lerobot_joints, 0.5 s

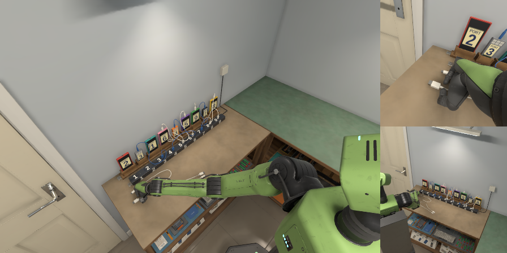R joints 28 21 50 -42 58, 634 -406 1, 27 18 -94, 56 -83 0, 6, tips 18 32 106, 18 61 108, 6 44 74, -10 40 66. Torso joints 830. Base. Camera 386 97 1041, -6 -70 -72, -99 11 -3
{"j1.pos": 28.2, "j2.pos": 20.7, "j3.pos": 49.7, "j4.pos": -41.9, "j5.pos": 58.3, "grip.pos": 6, "thumb_x.pos": 17.5, "thumb_y.pos": 32.0, "thumb_z.pos": 106.4, "index_x.pos": 18.2, "index_y.pos": 61.5, "index_z.pos": 107.8, "middle_x.pos": 6.4, "middle_y.pos": 43.7, "middle_z.pos": 74.0, "ring_x.pos": -9.9, "ring_y.pos": 40.4, "ring_z.pos": 66.1, "t1.pos": 829.7, "forward.pos": 0.0, "left.pos": 0.0, "turn_left.pos": 0.0}

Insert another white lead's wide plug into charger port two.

{"j1.pos": 28.8, "j2.pos": 20.5, "j3.pos": 47.4, "j4.pos": -40.1, "j5.pos": 58.1, "grip.pos": 2, "thumb_x.pos": 17.5, "thumb_y.pos": 36.0, "thumb_z.pos": 106.3, "index_x.pos": 18.2, "index_y.pos": 57.5, "index_z.pos": 107.8, "middle_x.pos": 6.6, "middle_y.pos": 43.7, "middle_z.pos": 73.3, "ring_x.pos": -9.9, "ring_y.pos": 40.4, "ring_z.pos": 66.2, "t1.pos": 829.7, "forward.pos": 0.0, "left.pos": 0.0, "turn_left.pos": 0.0}
